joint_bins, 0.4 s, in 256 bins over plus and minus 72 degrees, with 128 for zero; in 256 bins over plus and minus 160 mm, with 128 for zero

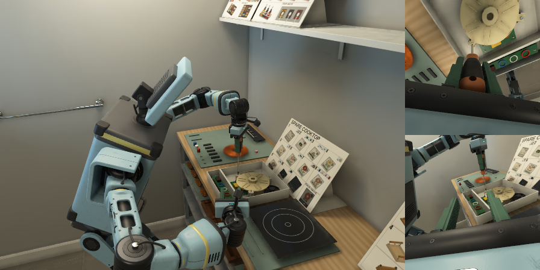R joints 99 74 -85 110 -2 53 -101, 442 -196 205, 1 100 -1, 100 -1 1, 50. L joints 131 39 -92 101 103 -95 39, 500 179 189, 1 0 -100, -39 -92 0, 33. Torso joints 411. Base. Camera 395 -1115 855, -5 91 -42, 100 3 -4

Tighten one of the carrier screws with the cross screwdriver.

128 128 128 128 128 128 128 117 125 128 133 128 126 125 38 0 127 128 128 128
